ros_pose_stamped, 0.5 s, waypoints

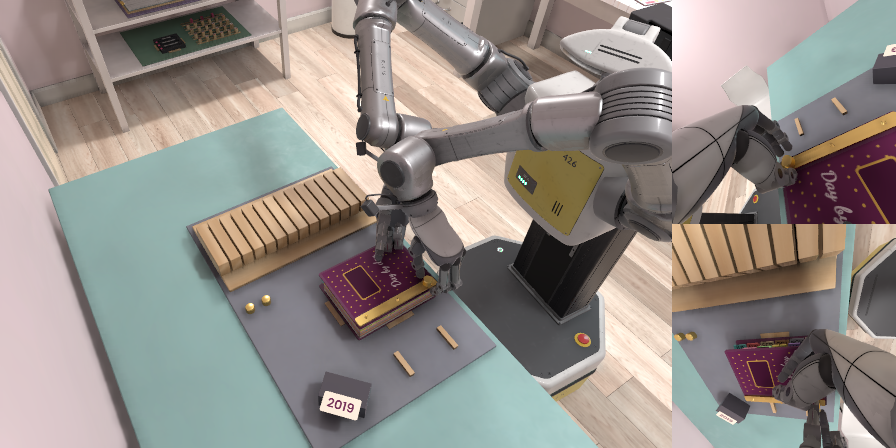R 579 29 84, 62 76 -18, -12 -14 -98, 0, tips 17 39 134, 17 63 135, 6 47 80, -11 43 71. L 522 118 68, 0 0 -100, 26 -97 1, 26, tips 15 -29 134, 25 -72 135, 7 -72 135, -11 -43 71. Base. Camera 935 540 853, -30 -59 -75, -89 45 1
right_pose: {position: {x: 0.5786, y: 0.0292, z: 0.0840}, orientation: {x: -0.724, y: 0.262, z: -0.213, w: 0.602}}
right_gripper: {position: 0.0000}
right_thumb: {thumb_x: 0.0166, thumb_y: 0.0390, thumb_z: 0.1341}
right_index: {index_x: 0.0173, index_y: 0.0630, index_z: 0.1352}
right_middle: {middle_x: 0.0062, middle_y: 0.0470, middle_z: 0.0802}
right_ring: {ring_x: -0.0106, ring_y: 0.0432, ring_z: 0.0714}
left_pose: {position: {x: 0.5222, y: 0.1181, z: 0.0681}, orientation: {x: 0.991, y: 0.131, z: 0.001, w: 0.003}}
left_gripper: {position: 0.0260}
left_thumb: {thumb_x: 0.0151, thumb_y: -0.0295, thumb_z: 0.1343}
left_index: {index_x: 0.0253, index_y: -0.0718, index_z: 0.1353}
left_middle: {middle_x: 0.0071, middle_y: -0.0716, middle_z: 0.1350}
left_ring: {ring_x: -0.0108, ring_y: -0.0434, ring_z: 0.0713}
base: {forward: 0.0000, left: 0.0000, turn_left: 0.000}

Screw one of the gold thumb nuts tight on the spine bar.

right_pose: {position: {x: 0.5792, y: 0.0274, z: 0.0808}, orientation: {x: -0.722, y: 0.259, z: -0.216, w: 0.605}}
right_gripper: {position: 0.0020}
right_thumb: {thumb_x: 0.0164, thumb_y: 0.0388, thumb_z: 0.1341}
right_index: {index_x: 0.0172, index_y: 0.0631, index_z: 0.1352}
right_middle: {middle_x: 0.0063, middle_y: 0.0508, middle_z: 0.0841}
right_ring: {ring_x: -0.0106, ring_y: 0.0433, ring_z: 0.0711}
left_pose: {position: {x: 0.5227, y: 0.1168, z: 0.0692}, orientation: {x: 0.985, y: 0.172, z: -0.001, w: 0.000}}
left_gripper: {position: 0.0233}
left_thumb: {thumb_x: 0.0156, thumb_y: -0.0325, thumb_z: 0.1343}
left_index: {index_x: 0.0253, index_y: -0.0699, index_z: 0.1353}
left_middle: {middle_x: 0.0071, middle_y: -0.0696, middle_z: 0.1350}
left_ring: {ring_x: -0.0108, ring_y: -0.0435, ring_z: 0.0706}
base: {forward: 0.0001, left: 0.0002, turn_left: 0.000}
